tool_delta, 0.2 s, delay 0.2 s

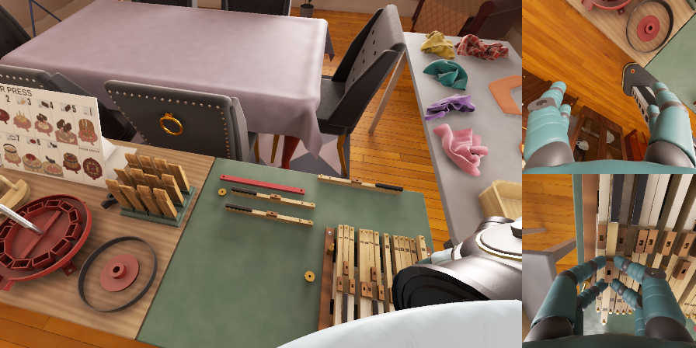R 409 643 174, 0 100 -2, -99 0 13, 7, tips 19 -10 131, 19 13 132, -19 8 130, -19 -9 130. L -489 358 19, 0 100 0, 91 0 41, 112, tips 19 66 131, 19 -66 131, -19 -66 131, -19 66 131. Base. Camera 729, 0 79 61, 100 0 0

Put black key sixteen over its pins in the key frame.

R497500512500501500493t500506497i500489496m500498499r501502499 L500500500 B500500500
